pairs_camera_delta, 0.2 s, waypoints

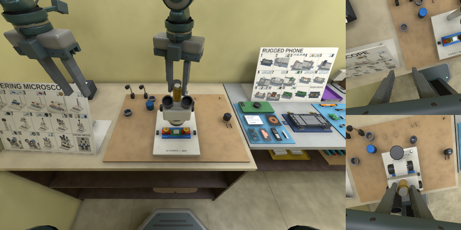R 16 -89 468, 0 67 74, 94 25 -22, 38. L -296 -73 417, 0 67 74, 99 10 -9, 48. Base. Head 0 48. Camera 562, 0 -67 -74

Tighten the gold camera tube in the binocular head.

R: position x=+0 y=+0 z=+0 rotation rx=+0.3 ry=-0.8 rz=-0.8 | base forward=+0 left=+0 turn_left=+0.0 | head pan=-0.1 tilt=+0.0
